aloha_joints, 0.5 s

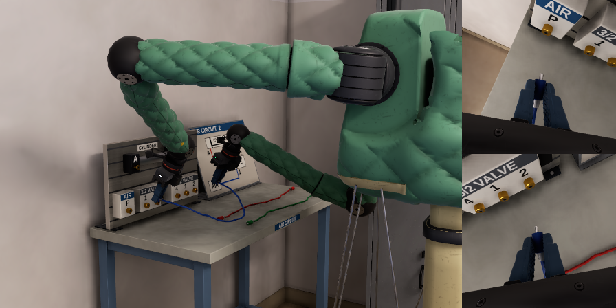R joints 19 22 -13 109 16 -94 32, 803 -299 924, 49 -5 -87, -23 -97 -7, 13. L joints 97 25 -125 103 -127 55 -75, 821 49 925, 49 0 -87, 13 -99 7, 13. Torso joints 796. Base. Camera -378 1593 1381, 50 -85 -16, -86 -51 0
[1.693, 0.442, -2.188, 1.795, -2.211, 0.960, -1.309, 0.12, 0.339, 0.386, -0.231, 1.905, 0.274, -1.634, 0.566, 0.12, 0.796, 0.000, 0.000, 0.000]

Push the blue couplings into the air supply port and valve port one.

[1.604, 0.460, -2.162, 1.649, -2.220, 0.793, -1.569, 0.00, 0.393, 0.353, -0.303, 1.744, 0.330, -1.473, 0.429, 0.00, 0.795, 0.000, 0.000, 0.000]
